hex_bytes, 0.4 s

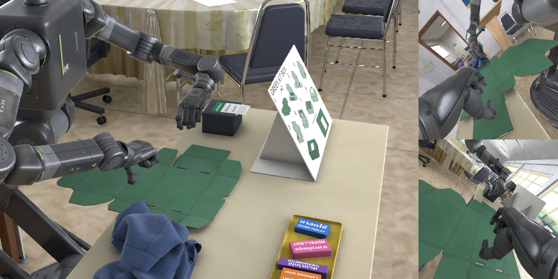R -181 789 1353, 17 93 32, 41 -36 84, 25, tips 16 19 106, 16 75 107, 6 43 74, -10 41 66, -21 39 60. L -76 790 1600, -14 93 -33, 37 36 86, 24, tips 16 -20 107, 16 -75 108, 6 -44 74, -10 -40 66, -21 -39 60. Base. Camera 869, 0 46 89, 100 0 0

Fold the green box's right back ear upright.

8338B5822B69829779D207FF80C8057FF7CA81080080080D80180281280080080082A7428234898097FCD2880380180C80682781080080080F8007F98117F8800810800800800
